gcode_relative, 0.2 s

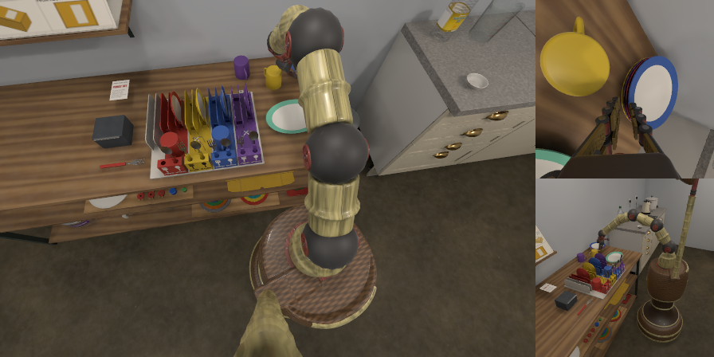R 775 -338 73, 26 -49 -83, 39 -73 56, 18. Base. Camera 33 163 834, 36 -18 -92, -44 -90 0

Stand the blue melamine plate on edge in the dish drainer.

G91 G1 X3.9 Y-6.9 Z-5.5
